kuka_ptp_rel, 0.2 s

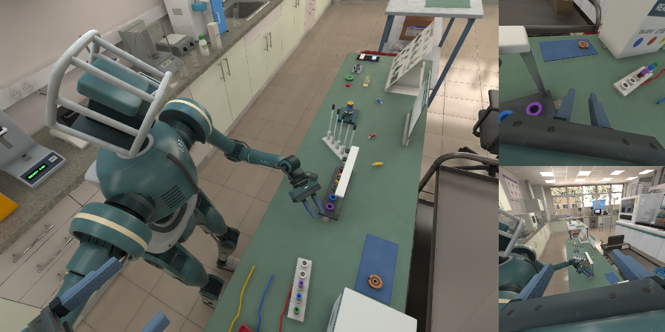R joints -15 83 69 103 -25 76 -39, 308 -331 603, 38 92 -10, 92 -36 15, 110. L joints 14 24 -17 104 -132 58 -23, 533 134 89, 59 -55 -59, -68 -73 0, 27. Torso joints 477. Base. Camera 512 -354 924, -27 60 -75, 95 28 -12

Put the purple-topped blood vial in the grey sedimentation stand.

L: PTP_REL {A1 2.78, A2 -2.70, A3 -4.73, A4 -1.56, A5 1.34, A6 0.83, A7 -3.19}
